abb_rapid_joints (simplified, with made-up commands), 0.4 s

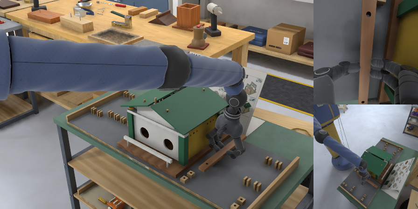R joints 76 13 -112 31 -62 22 19, 1007 -234 46, -1 15 -99, -8 99 15, 23, tips 0 -25 158, 15 21 160, -15 21 160. Torso joints 873. Base. Camera -20 -993 968, 58 65 -49, 73 -68 -3
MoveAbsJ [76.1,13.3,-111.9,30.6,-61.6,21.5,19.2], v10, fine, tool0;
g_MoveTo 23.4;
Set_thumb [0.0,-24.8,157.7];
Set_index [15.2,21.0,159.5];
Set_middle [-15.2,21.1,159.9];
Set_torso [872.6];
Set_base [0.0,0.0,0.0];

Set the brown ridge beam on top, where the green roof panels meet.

MoveAbsJ [76.3,13.9,-111.9,30.7,-61.8,21.8,18.7], v30, fine, tool0;
g_MoveTo 8.7;
Set_thumb [0.0,-18.3,155.0];
Set_index [15.2,15.4,157.3];
Set_middle [-15.2,17.0,157.5];
Set_base [0.2,0.0,0.0];
